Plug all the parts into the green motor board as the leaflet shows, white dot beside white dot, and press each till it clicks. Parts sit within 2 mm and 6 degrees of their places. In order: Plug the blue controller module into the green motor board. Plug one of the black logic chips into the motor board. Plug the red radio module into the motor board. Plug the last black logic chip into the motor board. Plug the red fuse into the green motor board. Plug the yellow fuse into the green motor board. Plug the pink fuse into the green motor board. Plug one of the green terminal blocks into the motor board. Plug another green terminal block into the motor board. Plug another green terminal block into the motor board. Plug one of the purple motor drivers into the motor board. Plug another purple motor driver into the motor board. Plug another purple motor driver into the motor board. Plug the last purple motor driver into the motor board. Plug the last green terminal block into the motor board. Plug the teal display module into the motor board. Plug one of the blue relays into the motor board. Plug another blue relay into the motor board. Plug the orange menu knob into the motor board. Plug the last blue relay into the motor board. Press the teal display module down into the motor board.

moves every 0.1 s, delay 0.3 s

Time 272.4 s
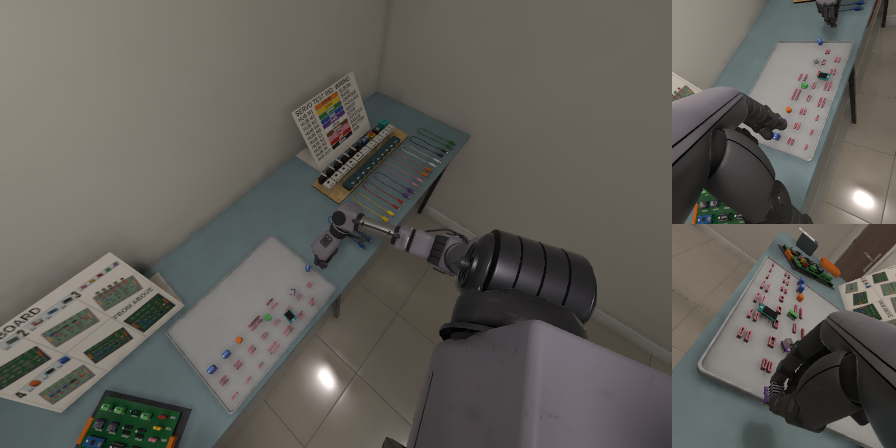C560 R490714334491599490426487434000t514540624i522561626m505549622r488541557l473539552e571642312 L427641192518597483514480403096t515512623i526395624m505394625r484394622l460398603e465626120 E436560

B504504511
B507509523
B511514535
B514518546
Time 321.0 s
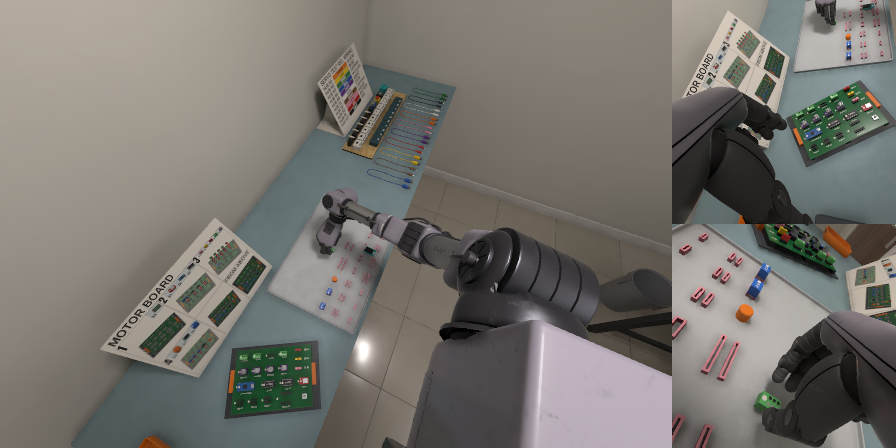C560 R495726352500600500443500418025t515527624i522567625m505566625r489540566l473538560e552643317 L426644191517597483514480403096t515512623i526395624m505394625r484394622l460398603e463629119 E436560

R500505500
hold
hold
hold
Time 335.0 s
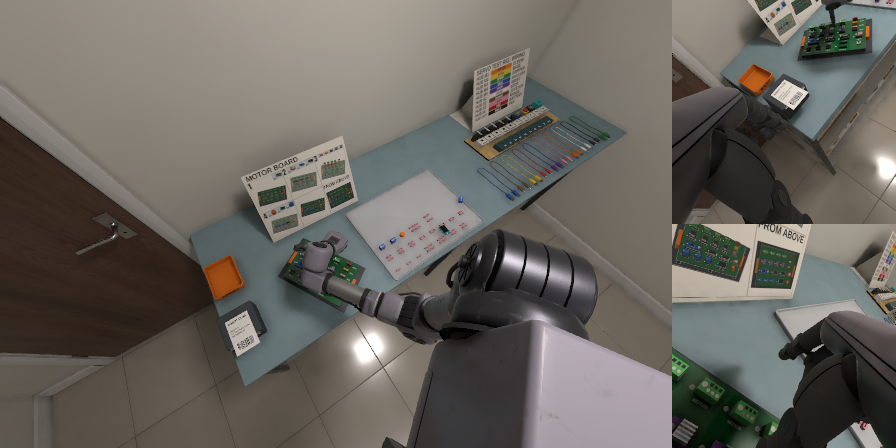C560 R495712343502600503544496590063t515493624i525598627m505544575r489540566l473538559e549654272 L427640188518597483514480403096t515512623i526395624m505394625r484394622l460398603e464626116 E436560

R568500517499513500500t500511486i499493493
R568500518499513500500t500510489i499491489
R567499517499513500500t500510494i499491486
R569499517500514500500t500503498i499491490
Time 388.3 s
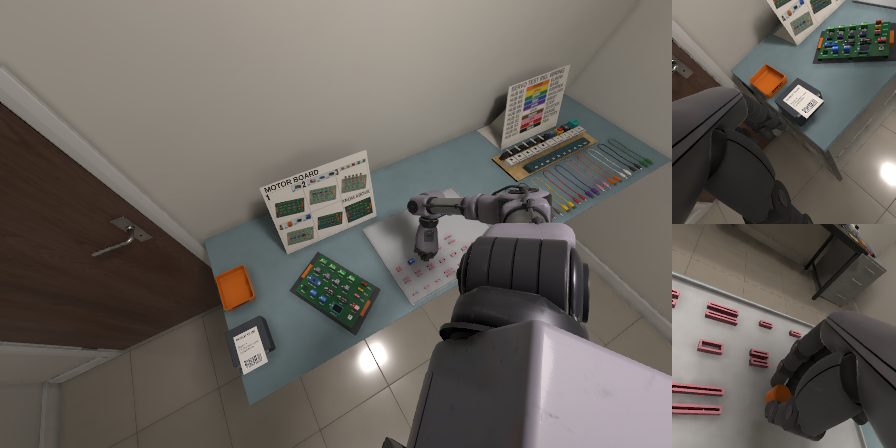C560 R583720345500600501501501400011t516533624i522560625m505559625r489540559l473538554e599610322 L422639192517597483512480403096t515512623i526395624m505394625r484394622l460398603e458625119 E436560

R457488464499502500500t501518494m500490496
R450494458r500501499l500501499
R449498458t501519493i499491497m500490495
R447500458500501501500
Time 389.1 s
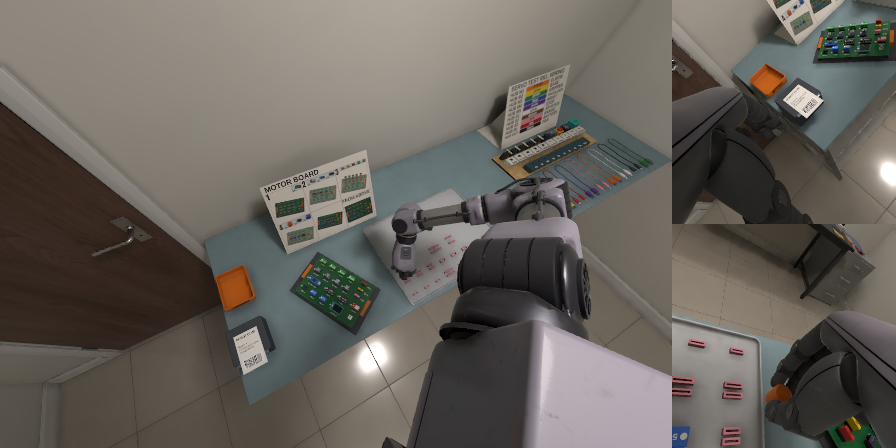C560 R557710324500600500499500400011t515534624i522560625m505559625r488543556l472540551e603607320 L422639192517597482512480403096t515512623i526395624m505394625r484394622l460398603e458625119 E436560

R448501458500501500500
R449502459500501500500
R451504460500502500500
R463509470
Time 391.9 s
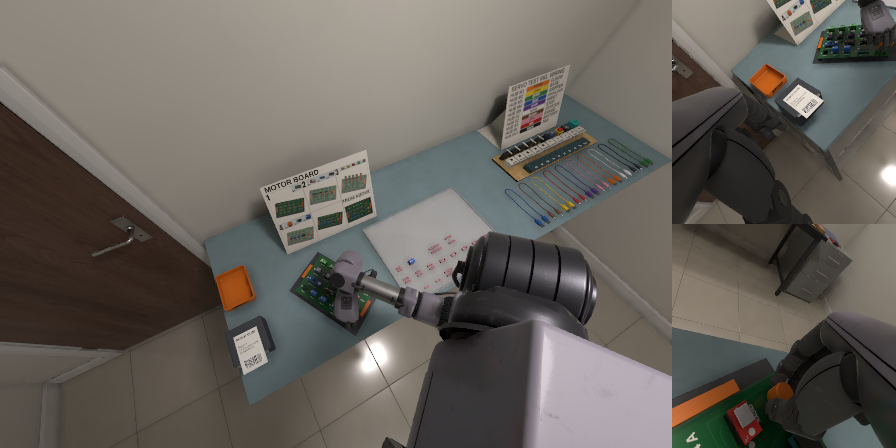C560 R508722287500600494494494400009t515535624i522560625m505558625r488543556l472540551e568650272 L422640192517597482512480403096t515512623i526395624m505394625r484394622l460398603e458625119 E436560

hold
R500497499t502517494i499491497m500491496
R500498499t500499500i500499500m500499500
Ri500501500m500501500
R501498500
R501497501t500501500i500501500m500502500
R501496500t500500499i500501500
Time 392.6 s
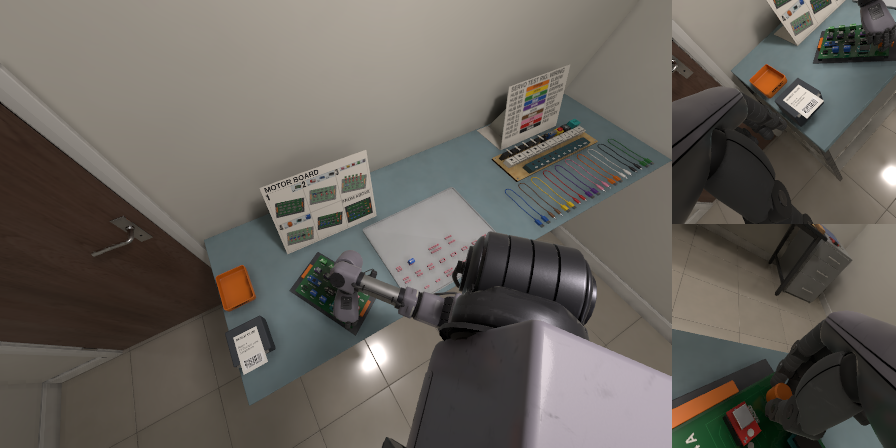C560 R508721287500600494494494400011t516534624i522560625m505559626r488543556l472540551e568650272 L422639192517597482512480403096t515512623i526395624m505394625r484394622l460398603e458625119 E436560

R500493500t500497499i500505499m500505499
R501489501t500493499i501508499m500508498r500498505l500499504
R508484507500498500500t500493500i501506500m500507499r500497506
R517480514500496500500t500496501i500502501m500503500r500498508l500499504
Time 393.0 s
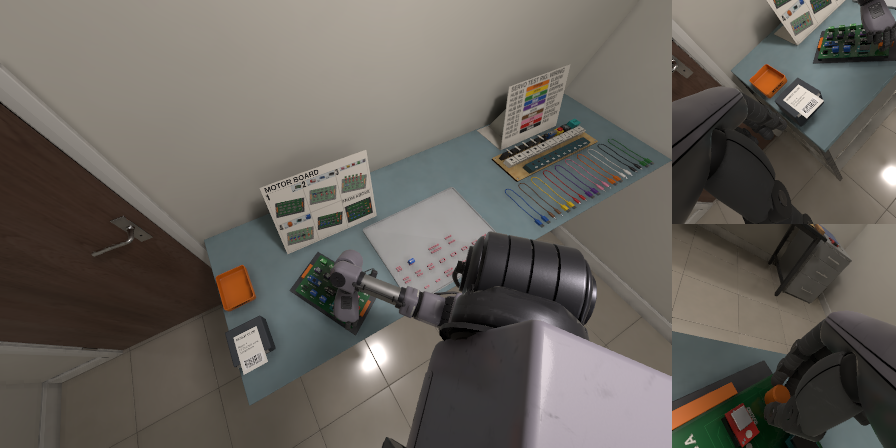C560 R508720287500600494494494400016t515531624i522562626m505562626r488543556l472540551e569650272 L422639192517597482512480403096t515512623i526395624m505394625r484394622l460398603e458625119 E436560

R531483527501493500500r500499506l500499504
R543490537501490500500t500501500i500499500l500499504
R549496542501489500500t500501500r500500502l500499504
R552499543501488500500l500499502
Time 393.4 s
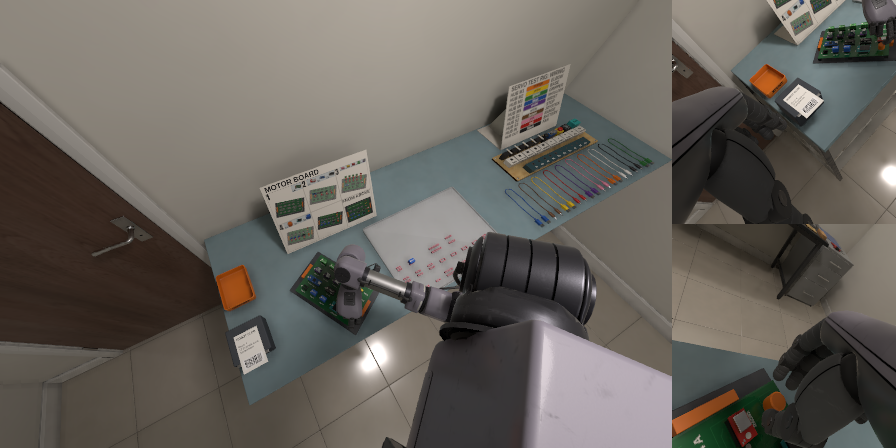C560 R512714289500600494497494400029t515525624i522569625m505569625r489540562l472539554e574648276 L422639192517597482512480403096t515512623i526395624m505394625r484394622l460398603e458625119 E436560

R553500544501488501500l500499501
R552500544501488501500
R551500544501488500500
R552501543501488500500
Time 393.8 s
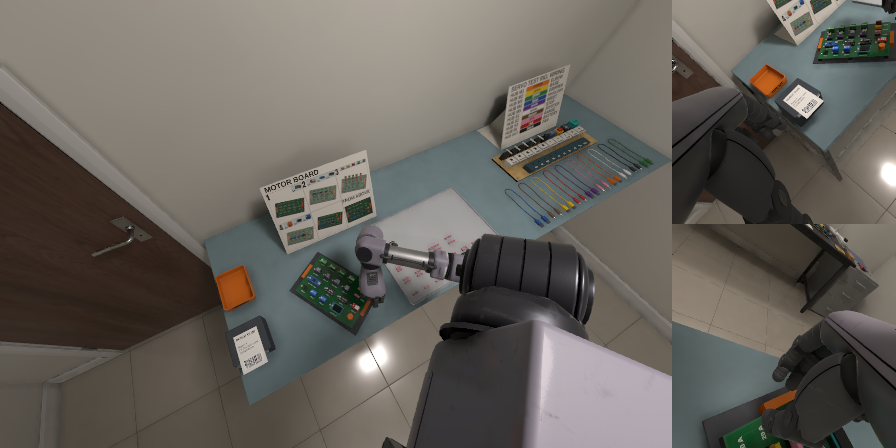C560 R529711304501600496511496401028t515526624i522568625m505568625r489540565l473538559e590636297 L422639192517597483512480403096t515512623i526395624m505394625r484394622l460398603e458625119 E436560

R551503543502488501500
R547506540502488501500
R537511531501491500500
R524515520501494500500
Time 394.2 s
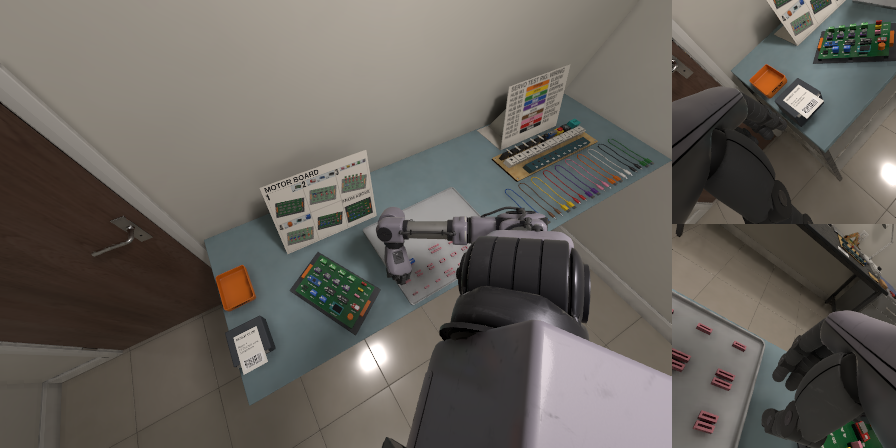C560 R554711324501600498530498405027t515526624i522568625m505568625r489540566l473538559e600618314 L422639192517597483512480403096t515512623i526395624m505394625r484394622l460398603e458625119 E436560

R511518509
R503519502
R500513499
R499505499
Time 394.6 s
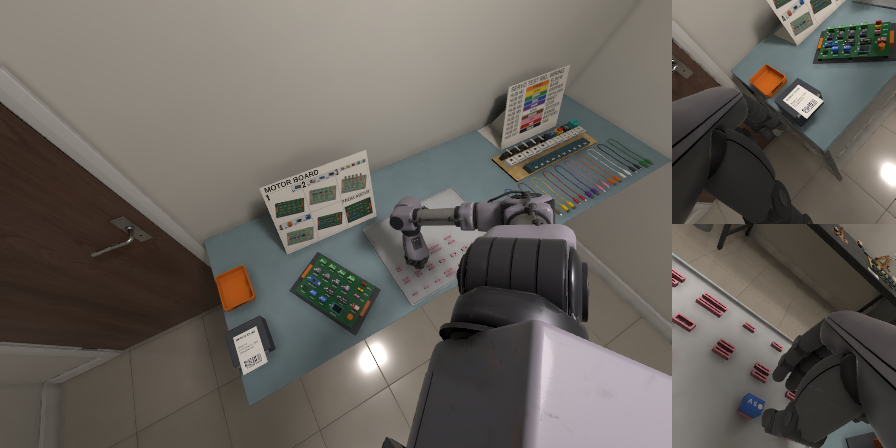C560 R570715338499600499543500410027t515526624i522568625m505568625r489540566l473538559e600614318 L422639192517597483512480403096t515512623i526395624m505394625r484394622l460398603e458625119 E436560

hold
hold
hold
hold
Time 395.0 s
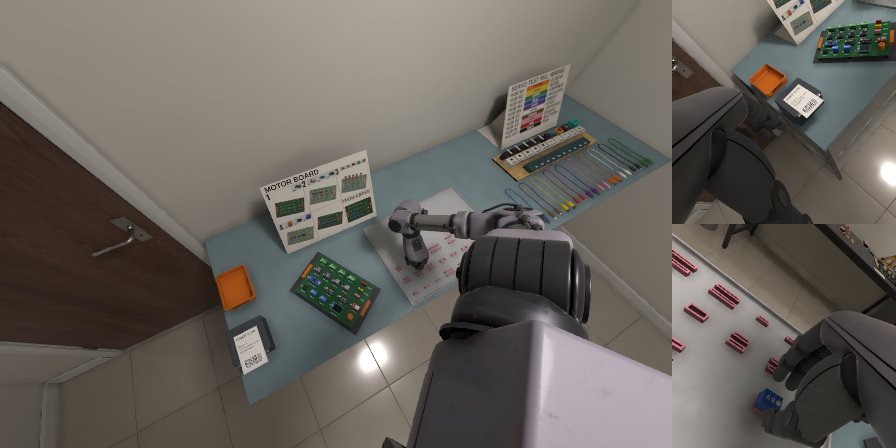C560 R571721338499600500543500410027t515526624i522568625m505568625r489540566l473538559e598620315 L422639192517597482512480403096t515512623i526395624m505394625r484394622l460398603e458625119 E436560

R500501499500499500500
R501503499500498500500
R500508499
R500512499
R500510500
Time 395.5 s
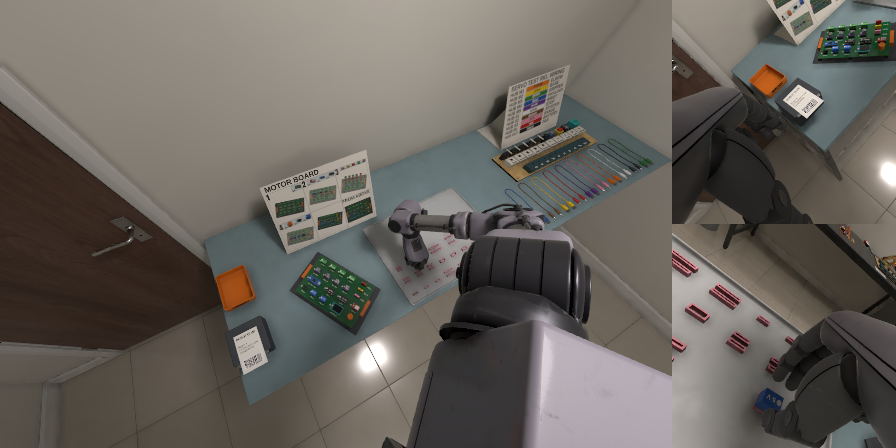C560 R571721338500600500544500410027t515526624i522568625m505568625r489540566l473538559e598620314 L422639192517597482512480403096t515512623i526395624m505394625r484394622l460398603e458625119 E436560

R500505500
R500502501
hold
hold
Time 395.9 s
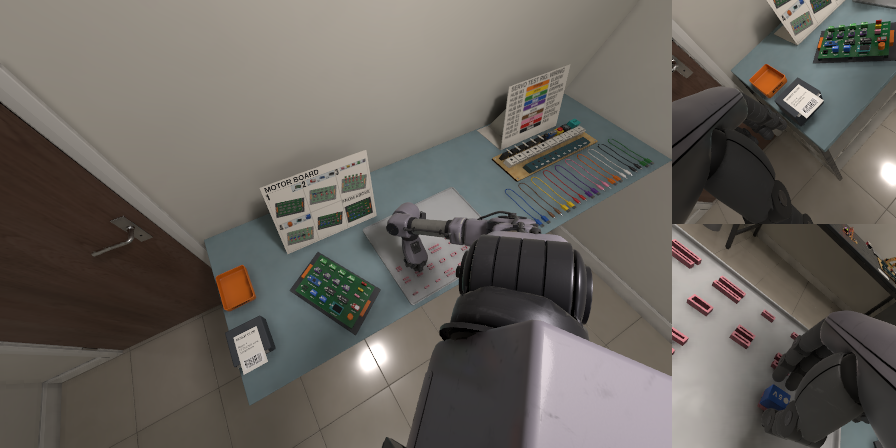C560 R571724338500600500545500411027t515526624i522568625m505568625r489540566l473538559e595624312 L422639192517597482512480403096t515512623i526395624m505394625r484394622l460398603e458625119 E436560

hold
Rt500503500i500497500m500497500
Rt500505500i500495500m500495500
hold
Rt500504500i500495500m500495500
Rt500504500i500495500m500495500
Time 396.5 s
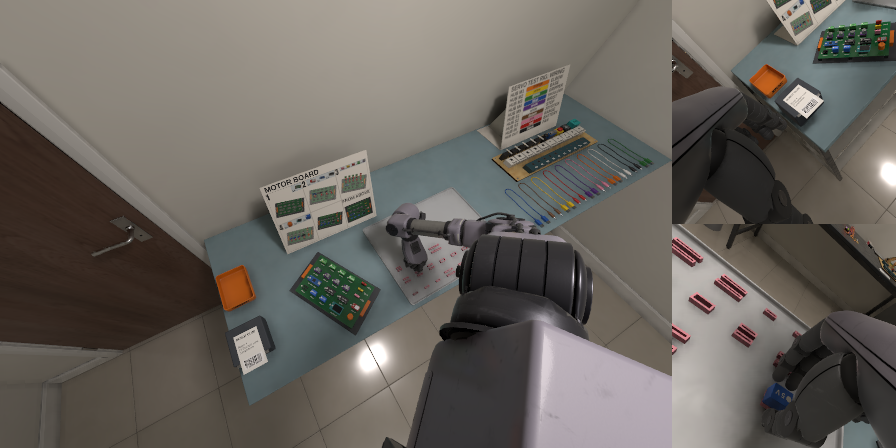C560 R571725338500600500545500411027t515526624i522568625m505568625r489540566l473538559e595625311 L422639192517597482512480403096t515512623i526395624m505394625r484394622l460398603e458625119 E436560

Ri500495500m500495500
Rt500501500i499495500m500495500
Rt500504499i500498499m500498499
Rt501513496i500494498m500495497r500500498l500500498
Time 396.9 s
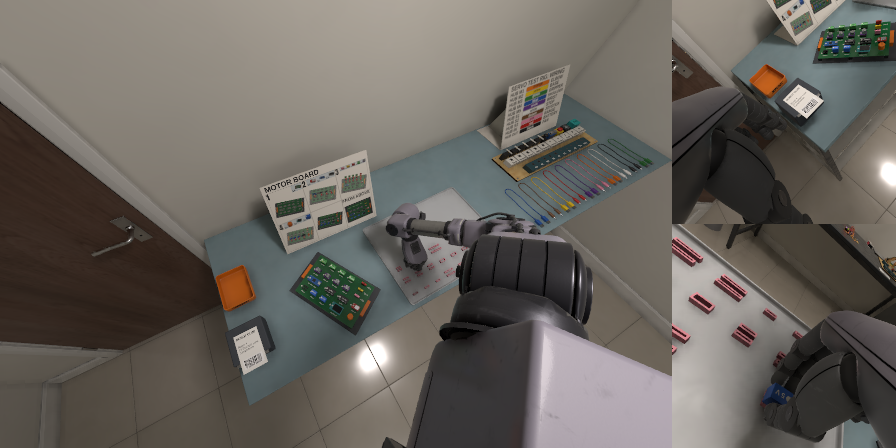C560 R571725338500600500545500411015t515531624i522561625m505561625r489540566l473538559e595625311 L422639192517597482512480403096t515512623i526395624m505394625r484394622l460398603e458625119 E436560

Rt502521492i499491496m500492495r500500497
R500498500t502521492i499490496m500491495l500500497
R500495500i499489496m500490496r500500497
R500487501r500500497l500500498
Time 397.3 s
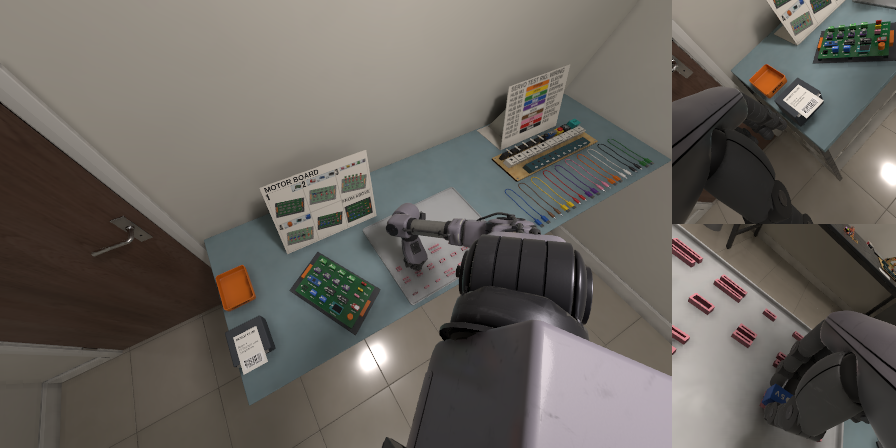C560 R571725338500600500545500411013t515532625i522560626m505560626r489540566l473538559e595625311 L422639192517597482512480403096t515512623i526395624m505394625r484394622l460398603e458625119 E436560

R501475501l500500498
R496469499500501500500r500500497l500500498
R487472496499504500500
R471478491499509500500r500501497l500501498
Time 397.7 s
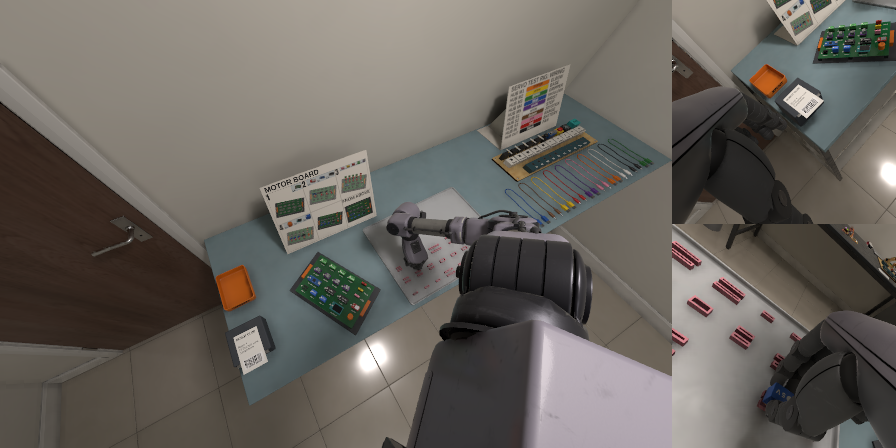C560 R571724338500600500545500411011t515534624i522560625m505560625r489540562l473538556e597622313 L422639192517597482512480403096t515512623i526395624m505394625r484394622l460398603e458625119 E436560

R454484488499514500500
R442490485499517500500
R437496484500518500500t502519493m500490495r500501499l500501498
R437499483500518500500
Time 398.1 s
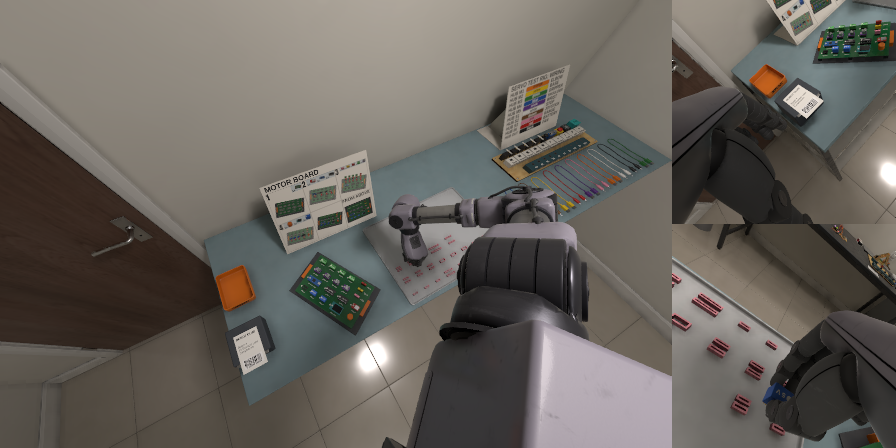C560 R565711336500600500539500408011t515534624i522560625m505559625r489540558l473538554e600610321 L422640192517597483512480403096t515512623i526395624m505394625r484394622l460398603e458625119 E436560

R436500483500519501500
R436500484500519501500r500501499l500501499
R436500483500519500500
R436500483500519500500
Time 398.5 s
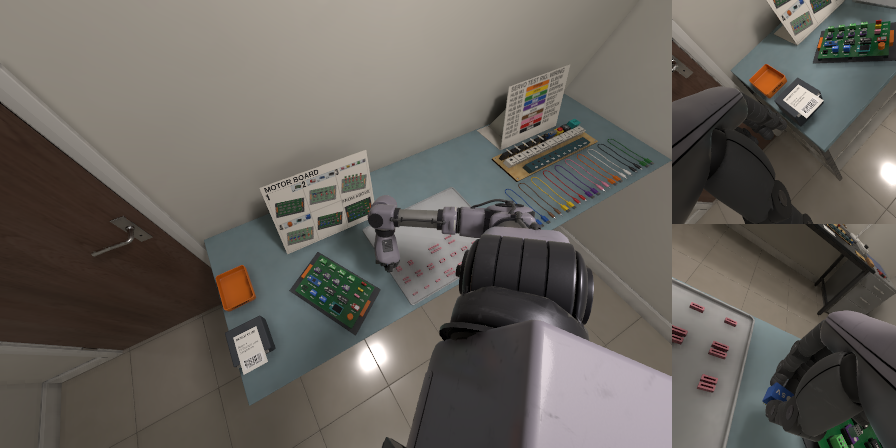C560 R543708331500600500518500402011t515534624i522560625m505559625r488541557l473539552e592623317 L422639192517597482512480403096t515512623i526395624m505394625r484394622l460398603e458625119 E436560

R436501483500519500500
R437500484500518501500
R436500483500519501500
R438502484501518500500
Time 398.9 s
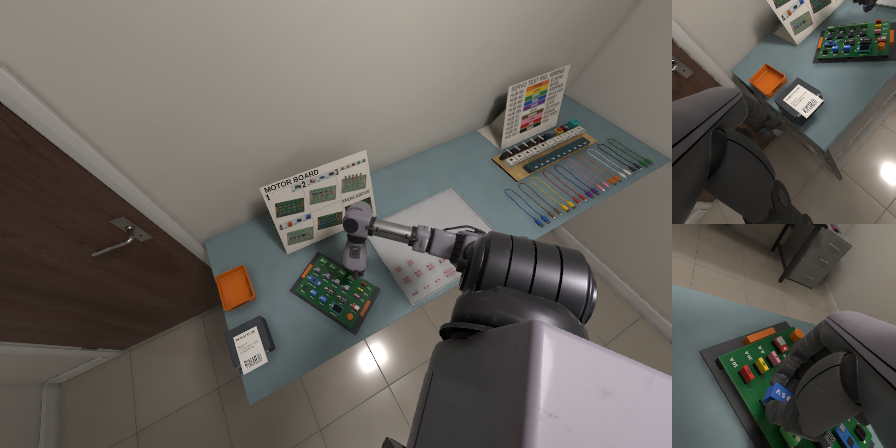C560 R512708323501600500486500401011t515534624i522560625m505559625r488543556l472540550e577638307 L422639192517597482512480403096t515512623i526395624m505394625r484394622l460398603e458625119 E436560

R438507484501518500500
R449511486501515501500
R464515490500511501500
R480513495500506501500
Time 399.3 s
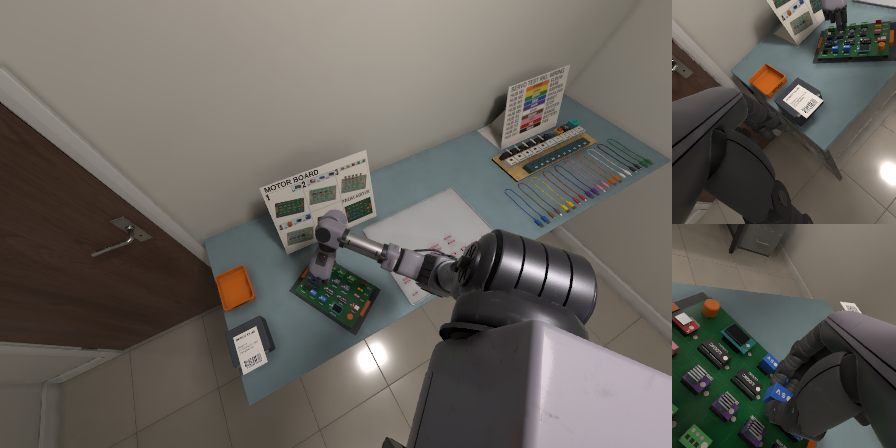C560 R485709317501600500460500408011t515534624i522560625m505559625r488543556l472540550e556648296 L422639192517597482512480403096t515512623i526395624m505394625r484394622l460398603e458625119 E436560

R492507498
R500501500501501500500
hold
hold
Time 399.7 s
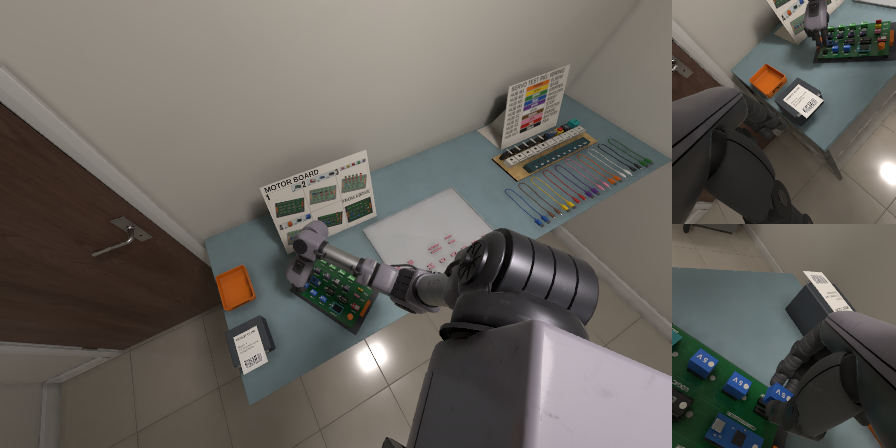C560 R468714313500600499445499416011t515534624i522560625m505559625r488543556l472540550e542650289 L422639192517597482512480403096t515512623i526395624m505394625r484394622l460398603e458625119 E436560

R499506502496499496500t503526489i499485494m500487493
R497511502491498492500t503528488i499484494m500486493
R495510503491498491500
R496507502493499491500t504528488
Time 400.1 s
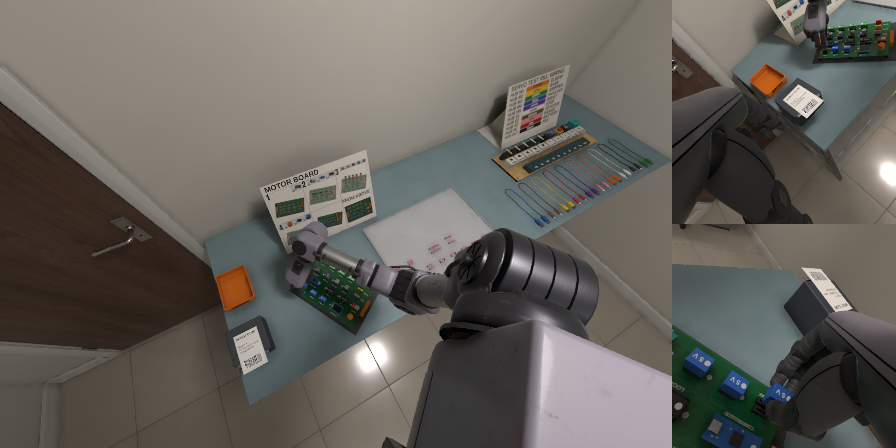C560 R468714312500600500444500417011t515534624i522560625m505559625r488543556l472540550e542651289 L422639192517597482512480403096t515512623i526395624m505394625r484394622l460398603e458625119 E436560

R499505501496500494500
R499503501
R500502501
R499502501
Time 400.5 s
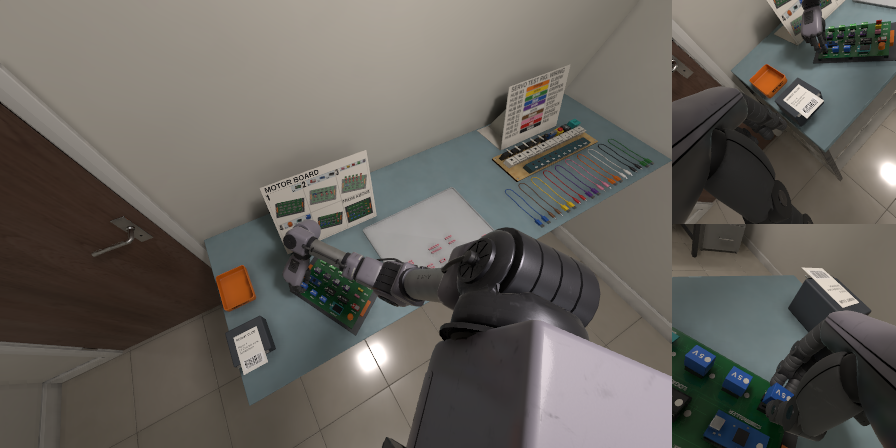C560 R467718313511599489446497416010t515534624i522559625m505559625r488543556l472540550e531648294 L422639192517597482512480403096t515512623i526395624m505394625r484394622l460398603e458625119 E436560

R498502501
R499502501501500501500
R501503500504500505500
R503503498507500510500
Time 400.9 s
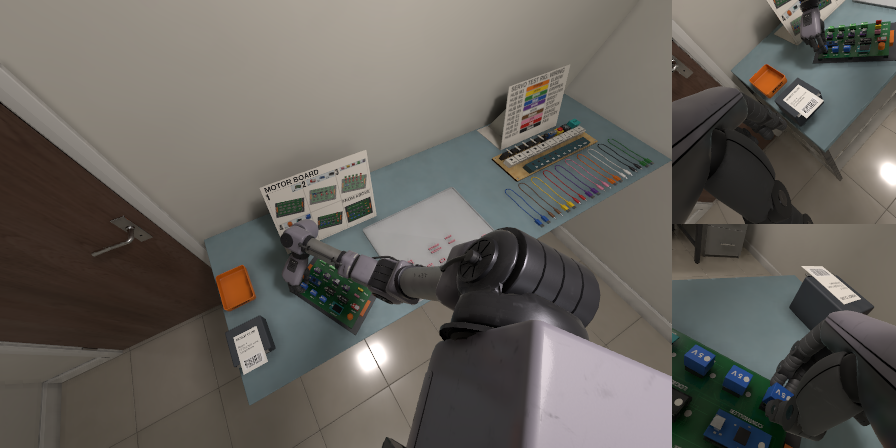C560 R467719313514598487446497416010t515534624i522559625m505559625r488543556l472540550e529647295 L422639192517597482512480403096t515512623i526395624m505394625r484394622l460398603e458625119 E436560

R505503497507500511500
R505503497506500510500
R503503498504500506500
R502503499
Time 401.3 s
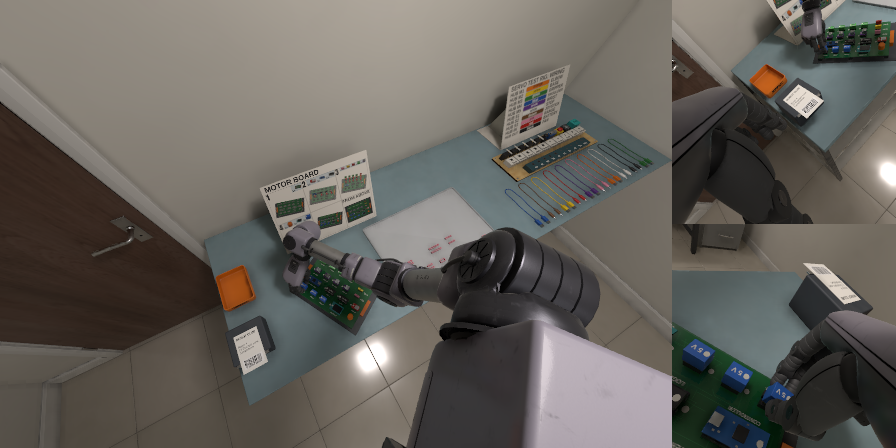C560 R467720313507599492446497416010t516534624i522559625m505559625r488543556l472540550e533649292 L422639192517597482512480403096t515512623i526395624m505394625r484394622l460398603e458625119 E436560

hold
hold
R501506500
R501509500
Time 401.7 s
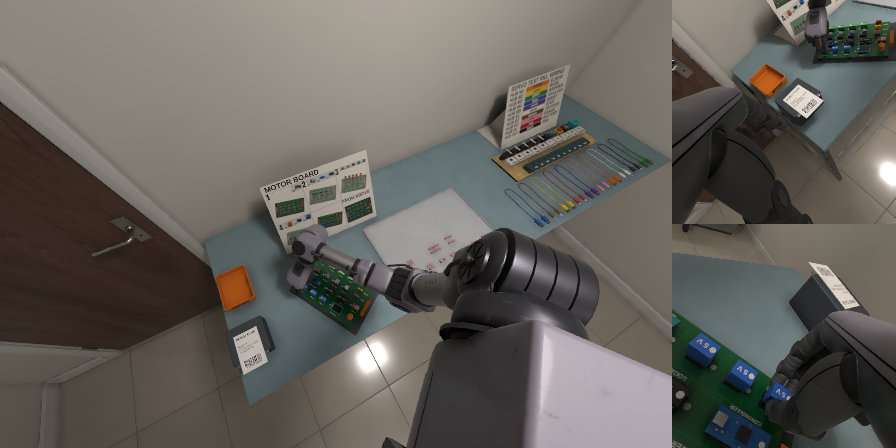C560 R468720313498600498446497416010t516534624i522559625m505559625r488543556l472540550e540650290 L422640192517597482512480403096t515512623i526395624m505394625r484394622l460398603e458625119 E436560

R502511499
R502511499
R502509499
R502508499
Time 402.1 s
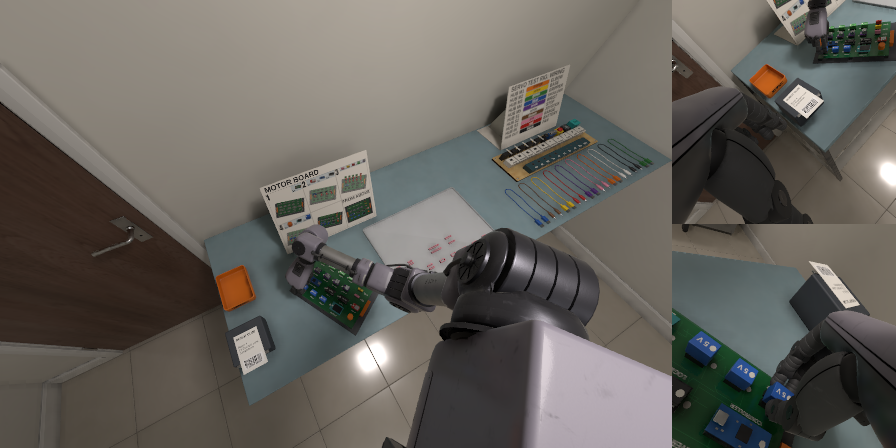C560 R468721313498600498446497416010t516534624i522559625m505559625r488543556l472540550e539650290 L422640192517597482512480403096t515512623i526395624m505394625r484394622l460398603e458625119 E436560

R502505499
R502501499
R502499499
R501497500
R501497500
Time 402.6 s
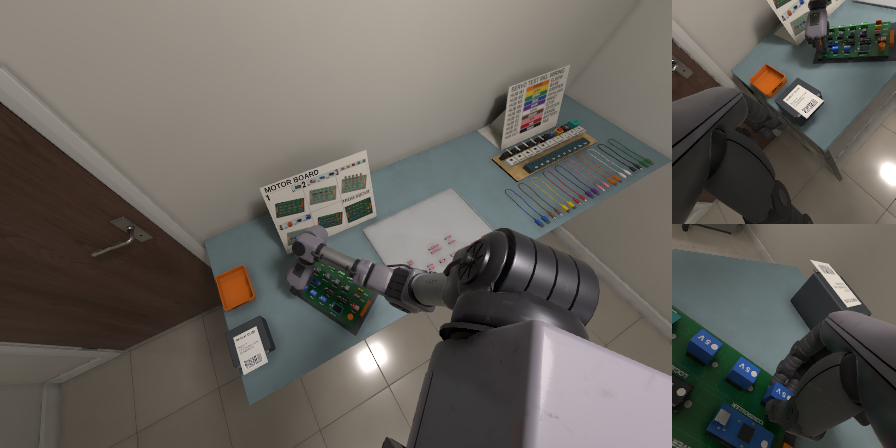C560 R468721313498600498446497416010t516534624i522559625m505559624r488543556l472540550e539650290 L422640192517597483512480403096t515512623i526395624m505394625r484394622l460398603e458625119 E436560

hold
hold
R501500500t501515495i499492497m500493497
R501501500t500499500i500499500m500499500
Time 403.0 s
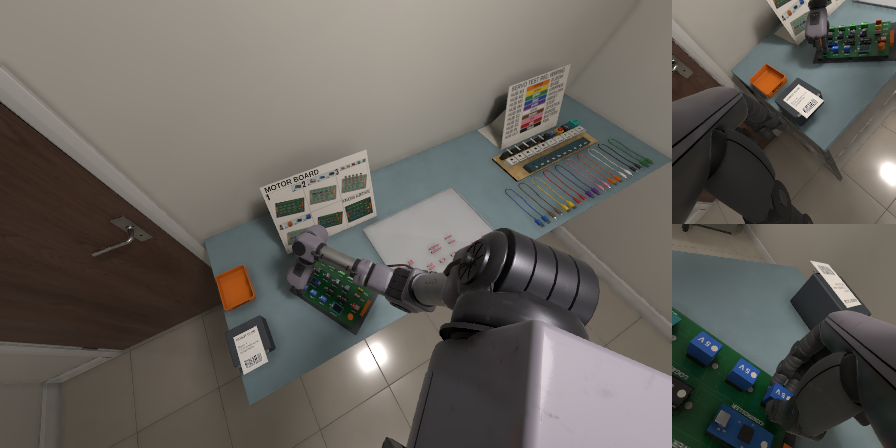C560 R468721313499600498446497416010t515534624i522560625m505559625r488543556l472540550e540650290 L422639192517597482512480403096t515512623i526395624m505394625r484394622l460398603e458625119 E436560

Ri500501500m500501500
R501499500
R501498500t500500499i500501500m500501500
R501496500t500499500i500501500
R500492500t500495500i500505500m500505500
R500487501t500492500i501509499m500509499r500498505l500499504
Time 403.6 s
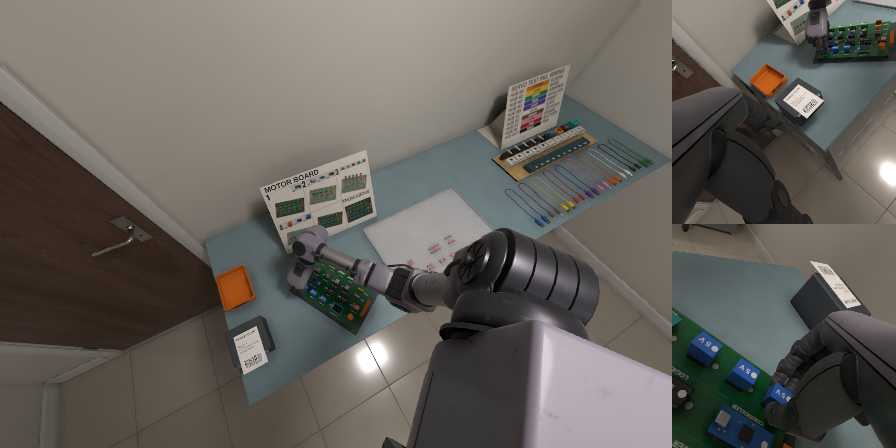C560 R468721313498600498446497416014t515532624i522562626m505561625r488543556l472540550e540650290 L422639192517597482512480403096t515512623i526395624m505394625r484394622l460398603e458625119 E436560

R503478505t500490500i501510499m500512499r500499505l501497505
R506469509t500489501i501510500m500511500r500499505l501498506
R510466516501500499500t500489500i501510500m500511500r500499506l500499505
R513468521t500488500i501511500m500510500l500500504
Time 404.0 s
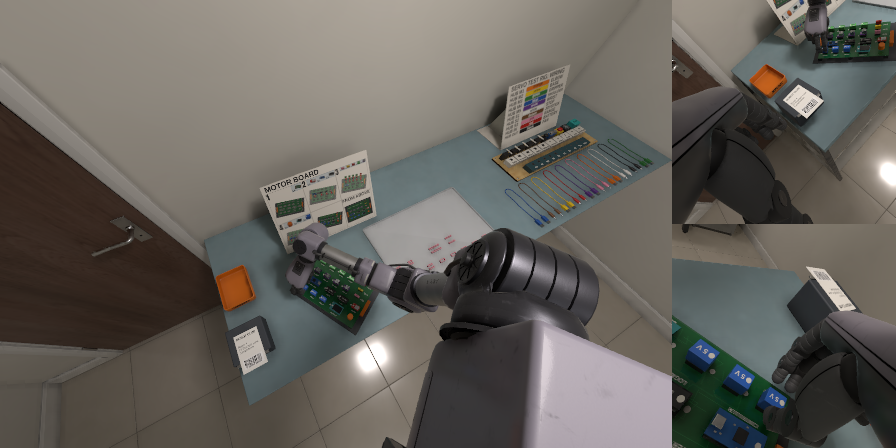C560 R468717313498600498446498416023t515528624i522566626m505566625r488542556l472540551e541650290 L422639192517597482512480403096t515512623i526395624m505394625r484394622l460398603e458625119 E436560

R515473523t500491500m500508500r500499504
R515478523500500499500
R512485519501500499500i500502500
R508491513
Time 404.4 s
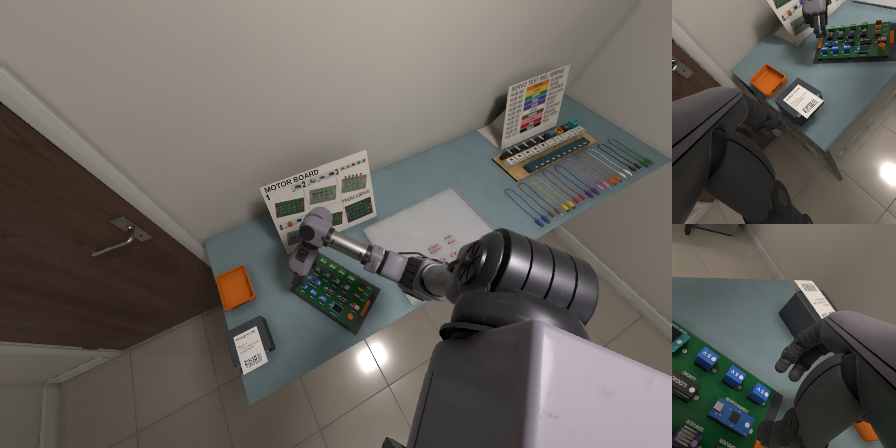C560 R473702320499600499446499416053t515513624i524581625m505581625r489540565l473537559e548648296 L422639192517597483512480403096t515512623i526395624m505394625r484394622l460398603e458625119 E436560

R504496506
hold
hold
R500500500
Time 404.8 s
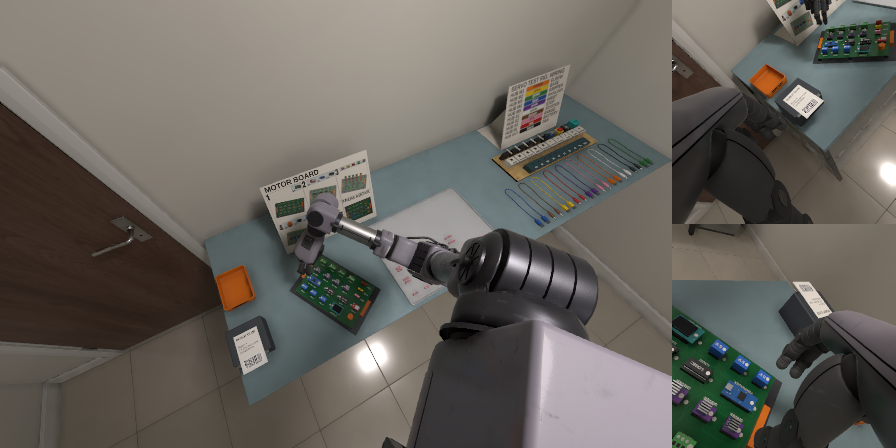C560 R478697327500600500446500416060t515509624i524584625m505584625r489540566l473537559e555645305 L422639192517597483512480403096t515512623i526395624m505394625r484394622l460398603e458625119 E436560

hold
Rt505502501i500504500m500501501
Rt529517499i502516498m500510501r500499507l500500502
Rt550541487i504540488m500529501r500508533l500500515
Rt550563469i505549477m500551490r497549553l496525541
Rt521572456i504540476m500551481r492593533l486568535
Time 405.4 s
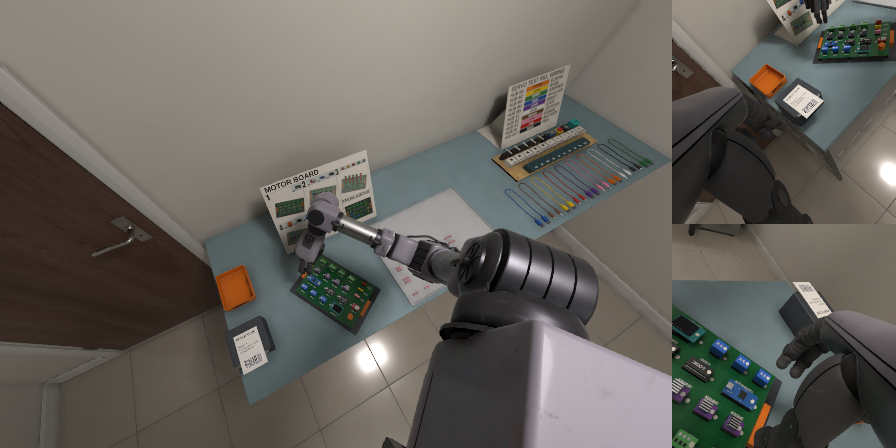C560 R478696327500600500446500416060t516510625i524585625m505584625r489540566l473537559e555644306 L422639192517597482512480403096t515512623i526395624m505394625r484394622l460398603e458625119 E436560

Rt490558462m500538478r492593501l484578513
Rt483533478i501508492l487560486
Rt493508495i500498502m500506495
Rt498493506i497477519m500480513r501495504l499507495
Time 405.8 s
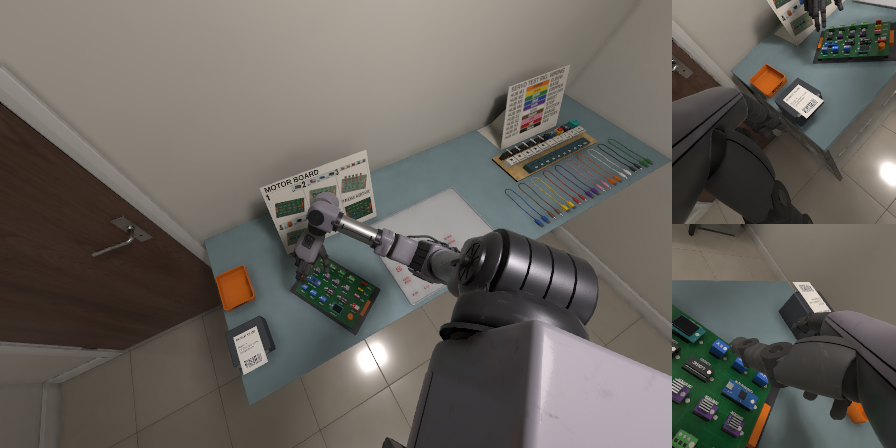C560 R478696327500600500446500416055t572557606i529629610m505625623r488563613l472546590e555644306 L422639192517597482512480403096t515512623i526395624m505394625r484394622l460398603e458625119 E436560

Rt493479512i494445530m500432519r505451518l503485510
Rt480466511i492423523m500401488r508410497l513440513
Rt469457501i493428507m500419459r507415463l516421482
Rt471464495i496456497m500459452r504450450l512439460
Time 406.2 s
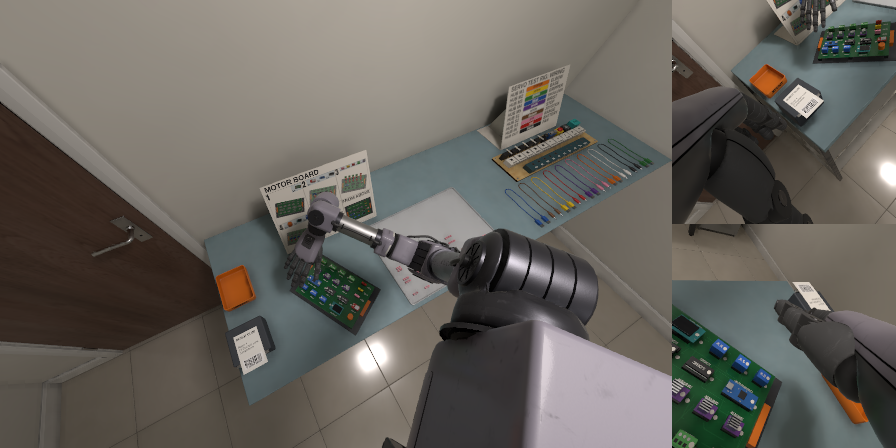C560 R478696327500600500446500416028t561598578i529636605m505647609r481639603l456620587e555644306 L422639192517597482512480403096t515512623i526395624m505394625r484394622l460398603e458625119 E436560

Rt479476493l504475461
Rt491490496i500495499m500498491
Rt494498496r500500494l500500495
R502502497t499499498m500500499
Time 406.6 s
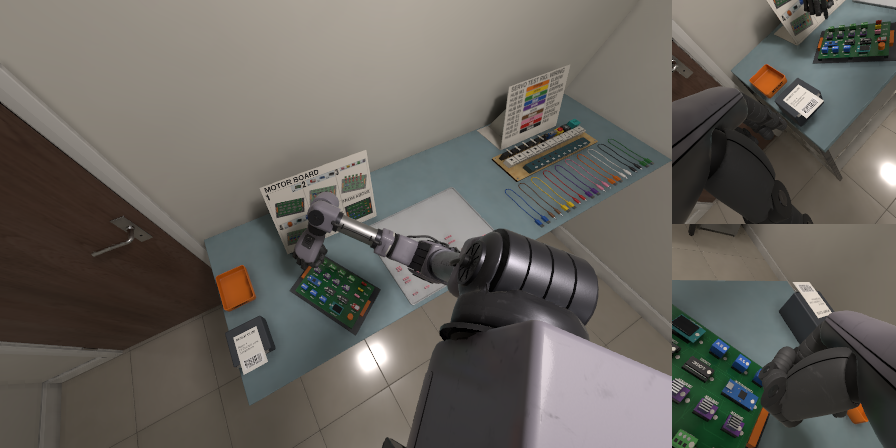C560 R478696327500600500446500416000t532556586i521552626m505545584r489542581l473541578e555644306 L422639192517597482512480403096t515512623i526395624m505394625r484394622l460398603e458625119 E436560

R505505491t498499498r500500497
R511511480
R518518469
R523523462
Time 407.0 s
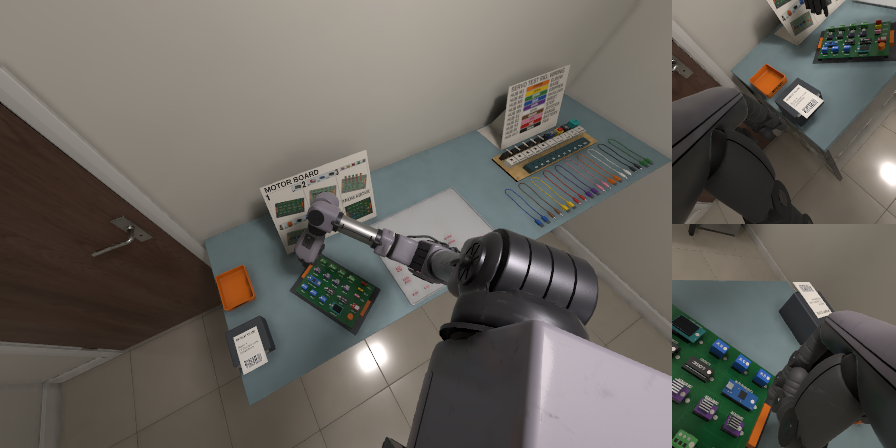C560 R478697327500600500446500416000t522545582i520547625m505543575r489540567l473538560e555644306 L422639192517597482512480403096t515512623i526395624m505394625r484394622l460398603e458625119 E436560

R524524459
R523523460
R523524459
R519520466
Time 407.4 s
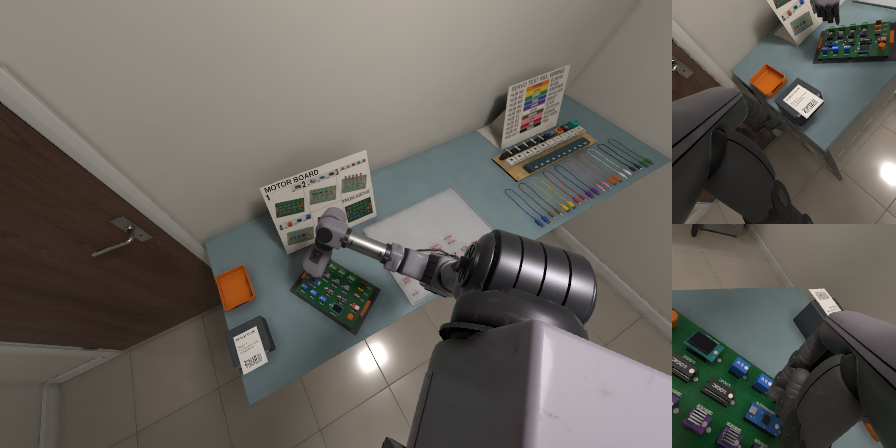C560 R485704315500600500446500416000t521544580i520547625m505543574r489540566l473538560e563647296 L422639192517597482512480403096t515512623i526395624m505394625r484394622l460398603e458625119 E436560

R514514476
R508507488
R503503495
hold
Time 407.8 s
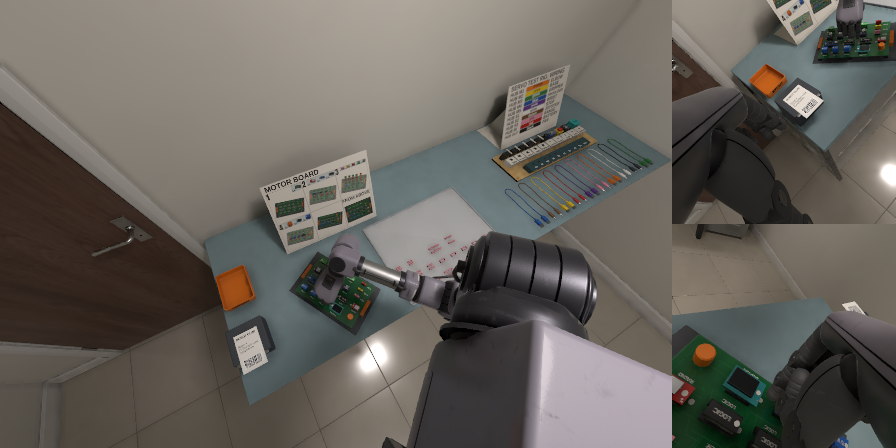C560 R493712300500600500446500416000t521544580i520548625m505543574r489540566l473538560e570649280 L422639192517597482512480403096t515512623i526395624m505394625r484394622l460398603e458625119 E436560

hold
hold
R500505500
R500510501
